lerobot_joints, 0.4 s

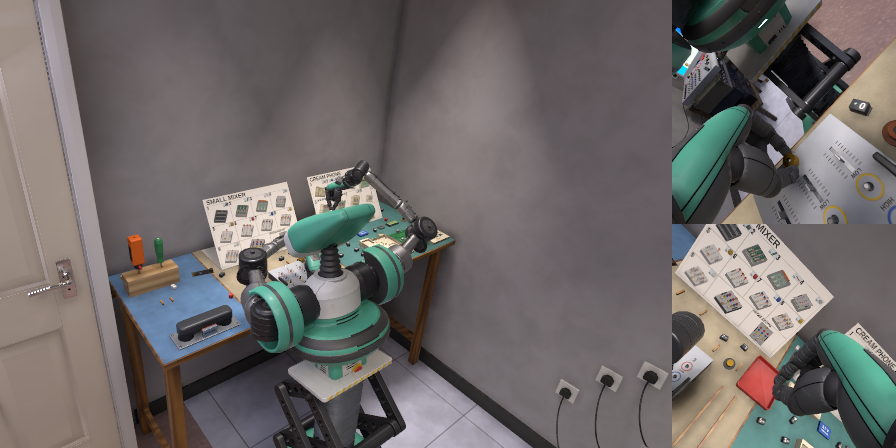R joints 130 79 -79 108 95 -90 21, 470 -335 292, 2 1 -100, 98 17 2, 0, tips 15 41 124, 17 53 126, 7 44 68, -10 41 61, -21 41 55. L joints 100 -16 -88 58 122 -108 -114, 352 -161 49, 0 -1 -100, 97 -25 0, 5, tips 16 -33 125, 16 -61 126, 6 -45 63, -10 -43 56, -22 -42 51. Torso joints 191. Base. Camera -785 764 1065, 66 -60 -45, -63 -77 8
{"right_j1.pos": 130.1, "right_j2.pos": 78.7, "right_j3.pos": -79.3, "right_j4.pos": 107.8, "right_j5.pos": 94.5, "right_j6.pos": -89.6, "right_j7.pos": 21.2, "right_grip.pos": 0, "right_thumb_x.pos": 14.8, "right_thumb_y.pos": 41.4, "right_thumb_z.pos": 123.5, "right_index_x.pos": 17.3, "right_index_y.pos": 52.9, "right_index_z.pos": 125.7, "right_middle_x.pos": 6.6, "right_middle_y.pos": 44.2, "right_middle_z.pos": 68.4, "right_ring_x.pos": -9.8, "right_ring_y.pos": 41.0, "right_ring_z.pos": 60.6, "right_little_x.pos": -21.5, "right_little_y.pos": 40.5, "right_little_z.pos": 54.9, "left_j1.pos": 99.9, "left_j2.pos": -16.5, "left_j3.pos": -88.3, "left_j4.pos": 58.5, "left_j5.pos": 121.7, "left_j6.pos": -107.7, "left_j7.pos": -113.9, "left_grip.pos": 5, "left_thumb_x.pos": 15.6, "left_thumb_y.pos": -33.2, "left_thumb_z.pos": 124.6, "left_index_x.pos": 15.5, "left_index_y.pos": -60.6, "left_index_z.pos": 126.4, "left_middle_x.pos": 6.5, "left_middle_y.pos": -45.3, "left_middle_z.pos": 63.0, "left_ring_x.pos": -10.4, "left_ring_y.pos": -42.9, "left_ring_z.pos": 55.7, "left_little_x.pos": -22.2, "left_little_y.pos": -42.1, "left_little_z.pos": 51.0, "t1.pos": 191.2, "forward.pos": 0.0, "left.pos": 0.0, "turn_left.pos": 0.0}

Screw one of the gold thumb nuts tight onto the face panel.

{"right_j1.pos": 130.1, "right_j2.pos": 78.6, "right_j3.pos": -79.3, "right_j4.pos": 107.8, "right_j5.pos": 94.5, "right_j6.pos": -89.5, "right_j7.pos": 21.2, "right_grip.pos": 0, "right_thumb_x.pos": 14.9, "right_thumb_y.pos": 45.3, "right_thumb_z.pos": 122.3, "right_index_x.pos": 17.7, "right_index_y.pos": 50.1, "right_index_z.pos": 124.8, "right_middle_x.pos": 6.6, "right_middle_y.pos": 44.3, "right_middle_z.pos": 68.5, "right_ring_x.pos": -10.0, "right_ring_y.pos": 40.8, "right_ring_z.pos": 60.8, "right_little_x.pos": -21.1, "right_little_y.pos": 40.4, "right_little_z.pos": 55.1, "left_j1.pos": 99.8, "left_j2.pos": -16.9, "left_j3.pos": -88.4, "left_j4.pos": 57.7, "left_j5.pos": 121.6, "left_j6.pos": -108.4, "left_j7.pos": -114.3, "left_grip.pos": 4, "left_thumb_x.pos": 15.6, "left_thumb_y.pos": -32.1, "left_thumb_z.pos": 124.4, "left_index_x.pos": 15.5, "left_index_y.pos": -61.6, "left_index_z.pos": 126.3, "left_middle_x.pos": 6.4, "left_middle_y.pos": -45.3, "left_middle_z.pos": 62.8, "left_ring_x.pos": -10.7, "left_ring_y.pos": -42.3, "left_ring_z.pos": 56.1, "left_little_x.pos": -21.5, "left_little_y.pos": -41.7, "left_little_z.pos": 51.1, "t1.pos": 191.2, "forward.pos": 0.0, "left.pos": 0.1, "turn_left.pos": 0.0}
